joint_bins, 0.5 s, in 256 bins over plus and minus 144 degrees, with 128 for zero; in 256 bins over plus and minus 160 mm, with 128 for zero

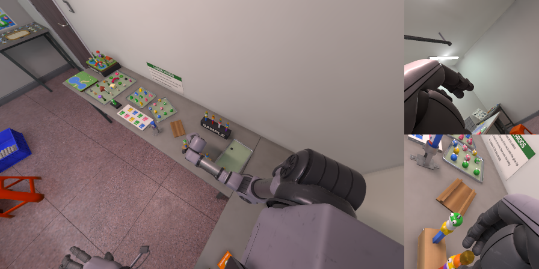R joints 0 2 90 -21 -61 40, 472 -344 164, -2 0 -100, 82 -57 -1, 22, tips 15 28 124, 22 65 126, 5 65 125, -11 40 66, -27 38 59. L joints -26 8 136 136 32 -134, 443 258 383, 75 26 -61, -59 -16 -79, 96, tips 15 12 123, 26 -105 124, 5 -106 125, -16 -106 122, -40 -102 103. Torso joints 666. Base. Camera 197 -55 983, 28 -42 -87, -83 -55 0

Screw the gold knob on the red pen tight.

130 143 129 177 126 68 58 128 128 128 128 128 128 128 128 128 128 128 128 128 128 128 128 128 128 128 128 128 255 128 128 128 128 128 128 128 128 128 128 128 128 128 128 128 128 128 128 128
